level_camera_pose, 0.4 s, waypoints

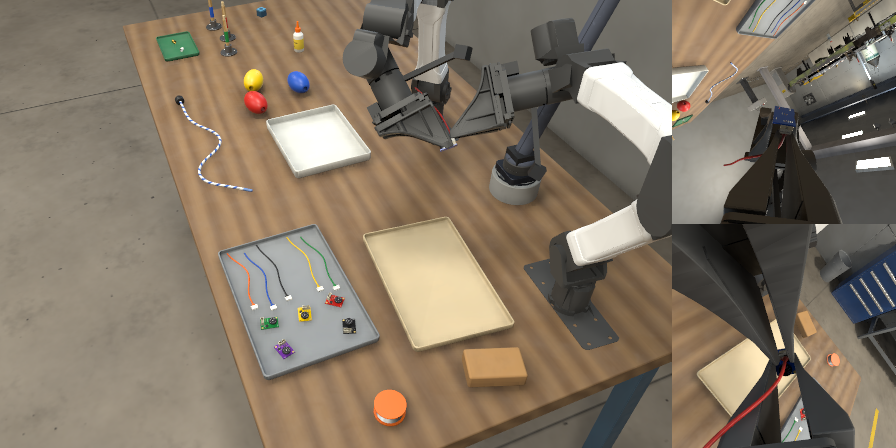R 174 592 836, 43 63 -65, -21 -63 -75, 21. L 190 579 839, -97 26 3, -20 -66 -73, 11. Camera 834, -1 68 73, 100 2 0
R544648459543563435479437425021 L547645460403526503480434427011

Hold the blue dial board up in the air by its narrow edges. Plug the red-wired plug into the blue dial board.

R544648459543563435479437425016 L547644460403526504479433429007
